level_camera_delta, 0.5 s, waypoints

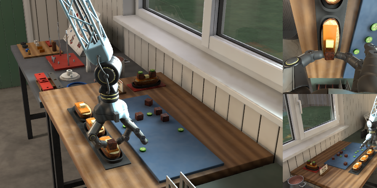R -98 742 1202, 2 100 1, 91 -2 40, 34, tips 0 -31 158, 30 110 168, 0 26 160, -30 110 169. Base. Camera 800, 0 42 91, 100 0 0

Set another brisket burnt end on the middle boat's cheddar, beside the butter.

R541465554499501500508t500496500i500514489m500505500r500514489 B500500500
